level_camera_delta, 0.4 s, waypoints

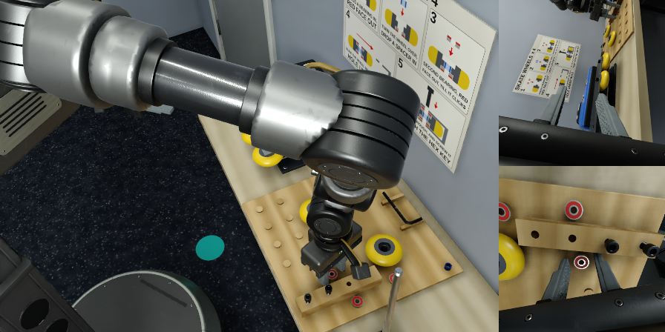R 52 841 458, 0 100 0, -76 0 -65, 36. L -297 723 875, 92 0 -40, 0 100 0, 46. Camera 1605, -10 74 66, 99 13 0

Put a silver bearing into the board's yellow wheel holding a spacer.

R500500500500500500466 L500500500500500500500
